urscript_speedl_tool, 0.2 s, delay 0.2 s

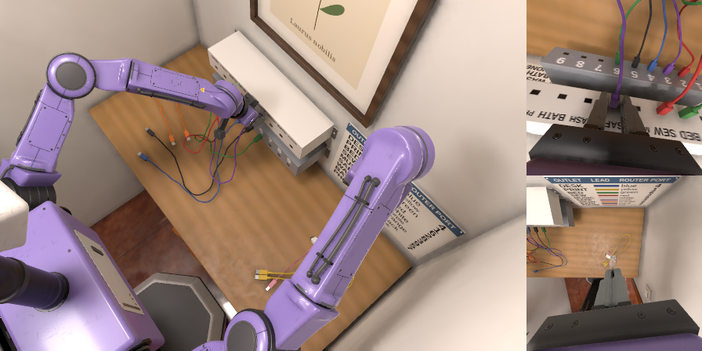R 196 676 245, 3 100 3, 76 0 -65, 4. L -10 974 622, 39 87 31, -63 0 78, 26. Base. Camera 1220, 1 91 40, 100 -1 0

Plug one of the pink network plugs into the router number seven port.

speedl(in_tool([0.000, 0.000, 0.000, 0.00, 0.00, 0.00]), a=5) # right
rq_move(255) # right
speedl(in_tool([0.001, -0.001, -0.006, 0.00, 0.00, 0.00]), a=5) # left
rq_move(181) # left
set_base([0.000, 0.000, 0.00])
